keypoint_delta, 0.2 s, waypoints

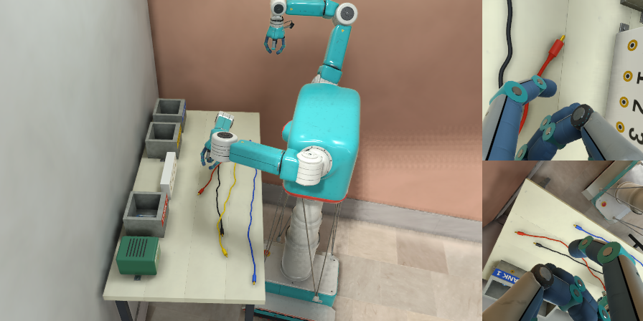R 181 925 1767, 0 100 0, -23 0 -97, 0, tips 0 23 80, 17 0 123, 0 -6 96, -17 0 123. L -109 1260 1344, -33 86 -39, -48 -51 -71, 0, tips 0 -23 80, 17 0 123, 0 6 96, -17 0 123. Base. Camera 1373, 2 67 74, 100 -3 0

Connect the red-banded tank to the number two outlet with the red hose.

R500500500t500500505i500500500m500492488r500500500 L499497495515497483512498483t500500505i500500500m500508488r500500500 B500500500
